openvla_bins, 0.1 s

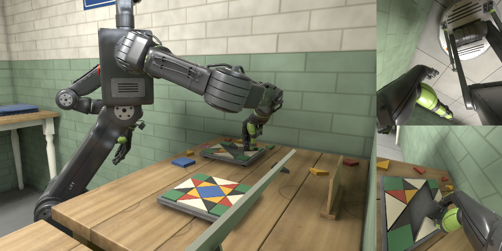R 224 75 977, 0 98 21, -16 -21 96, 17, tips 15 30 124, 24 61 125, 6 63 125, -10 43 56, -22 42 51. L -355 128 1219, -78 54 -33, -29 -76 -58, 96, tips 15 12 123, 21 -106 124, 4 -106 125, -13 -107 122, -28 -104 102. Base. Camera 1135, 0 -98 -21

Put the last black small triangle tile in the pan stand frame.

129 128 128 128 128 128 6 128 128 128 128 128 128 128 128 128 128 128 128 128 128 128 128 128 128 128 128 128 255 128 128 128 128 128 128 128 128 128 128 128 128 128 128 128 128 128 128
